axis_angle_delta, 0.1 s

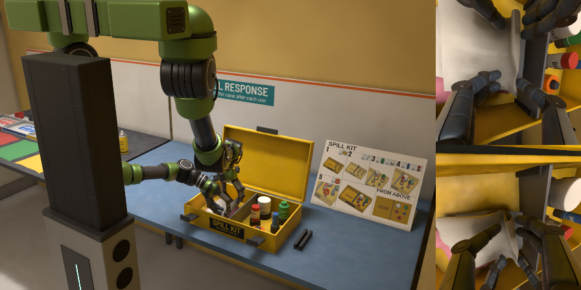R 571 -71 889, -6 -41 -91, 1 -91 41, 23, tips 0 -21 145, 12 20 147, -12 20 147. L 478 -71 889, 30 -39 -87, 1 -91 41, 24, tips 0 21 145, 12 -20 147, -12 -20 147. Base. Camera -684 -814 1736, 77 51 -38, 55 -84 -1

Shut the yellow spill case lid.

right position: -0.1 0.6 1.4; gripper: 2.3; thumb: 0.0 0.0 0.0; index: 0.0 0.0 0.0; middle: 0.0 0.1 0.0
left position: -0.1 0.6 1.4; rotation: -0.42 0.79 0.45 0.1; gripper: 2.4; thumb: 0.0 0.0 0.0; index: 0.0 -0.1 0.0; middle: 0.0 0.0 0.0
base: 0.0 0.0 0.0
